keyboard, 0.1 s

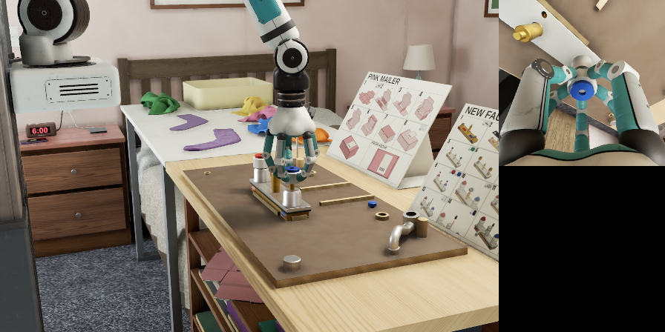R 85 339 1200, 0 100 0, 9 0 -100, 35, tips 0 -26 145, 25 -8 146, 15 22 145, -15 20 145, -24 -8 146. Base. Camera 457, -1 26 97, 100 2 0

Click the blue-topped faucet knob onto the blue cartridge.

> f3 x15
